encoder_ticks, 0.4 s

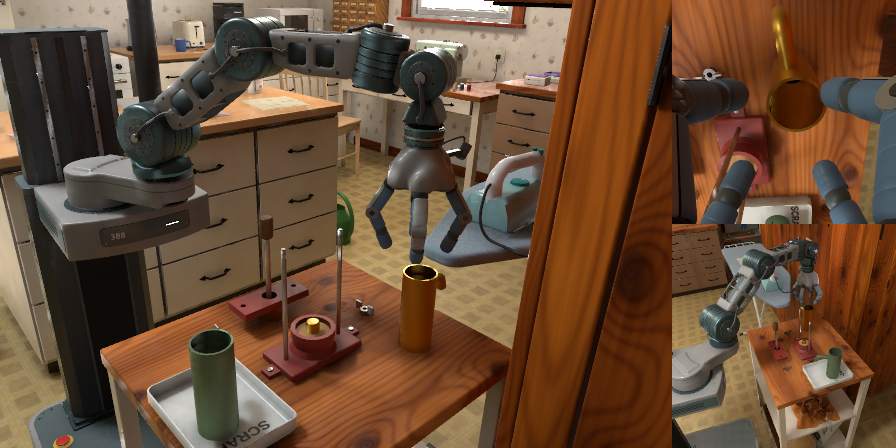R joints -28 0 46 55 0 79 73, 649 315 194, 1 0 -100, 71 -70 0, 74, tips 0 -47 157, 48 0 157, 0 47 157, -47 0 157. Torso joints 586. Camera 1190 -279 564, -72 57 -40, 62 79 2
1726,2051,2568,2679,2050,2942,2875,74,0,-47,157,48,0,157,0,47,157,-47,0,157,586

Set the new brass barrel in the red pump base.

1739,2033,2626,2622,2062,2945,2768,75,0,-47,157,47,0,157,0,47,157,-47,0,157,586
